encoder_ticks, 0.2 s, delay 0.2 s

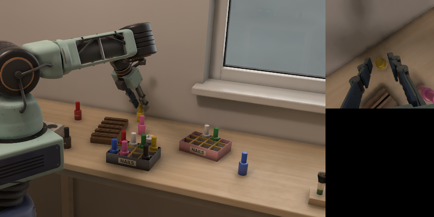R joints 4 84 71 77 -112 60 -106, 678 338 74, 52 10 -85, 18 -98 0, 40. Torso joints 391. Camera -329 -894 637, 64 69 -34, 75 -66 4
2097,3008,2855,2929,776,2730,839,40,391

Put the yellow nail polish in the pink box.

2097,3008,2856,2929,777,2731,838,0,391
